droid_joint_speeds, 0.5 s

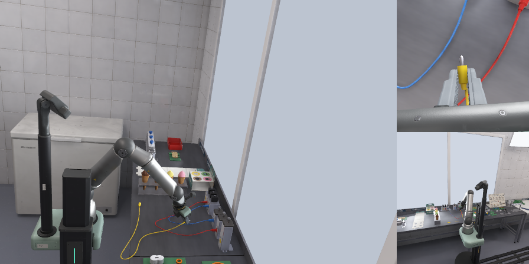R joints 117 30 19 109 17 24 -55, -8 -557 80, 21 -37 -90, -87 -49 0, 12. Torso joints 478. Base. Camera -1538 -220 1188, 92 -20 -35, -16 -98 13

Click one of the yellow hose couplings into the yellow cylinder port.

[-0.21, 0.37, -0.46, -0.71, -0.09, 0.17, 0.66, 1.00, 0.000, 0.000, 0.000, 0.000]
